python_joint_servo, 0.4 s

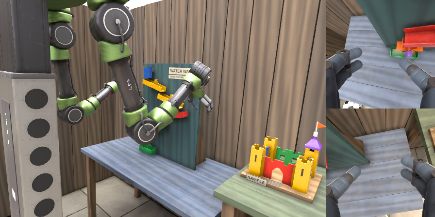R joints 17 12 124 48 -104 92, 579 -270 401, 57 -5 -82, -9 -100 -1, 65, tips 0 -41 145, 12 41 147, -12 41 146. L joints 3 1 123 25 -94 81, 559 230 310, 56 27 -78, 5 -95 -30, 59, tips 0 39 145, 12 -38 147, -12 -38 147. Torso joints 580. Base. Camera -308 -829 588, 72 67 -18, 69 -72 4
right.servo_j([0.291, 0.208, 2.172, 0.837, -1.812, 1.601])
right.gripper.move(0.065)
right.move_thumb(0.000, -0.041, 0.145)
right.move_index(0.012, 0.041, 0.147)
right.move_middle(-0.012, 0.041, 0.146)
left.servo_j([0.044, 0.009, 2.149, 0.436, -1.637, 1.413])
left.gripper.move(0.059)
left.move_thumb(0.000, 0.039, 0.145)
left.move_index(0.012, -0.038, 0.147)
left.move_middle(-0.012, -0.038, 0.147)
torso.move(0.580)
base.move(0.000, 0.000, 0.000)

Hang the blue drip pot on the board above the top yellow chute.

finish()
